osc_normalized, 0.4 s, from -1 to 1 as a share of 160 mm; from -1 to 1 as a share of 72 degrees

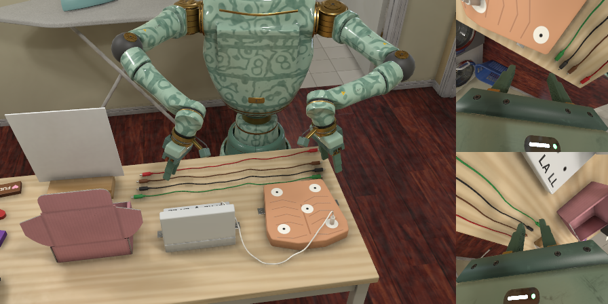R 563 -249 105, 17 -35 -92, 93 -25 27, 30. L 506 236 121, 4 25 -97, -89 -42 -15, 66. Base. Camera 1572 26 1080, -75 -7 -66, -8 100 -2

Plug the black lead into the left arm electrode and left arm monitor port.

[-0.072, -0.337, -0.074, -0.231, 0.133, 0.185, 0.45, -0.297, -0.097, -0.034, 0.226, 0.145, -0.087, -0.20, 0.000, 0.000, 0.000]
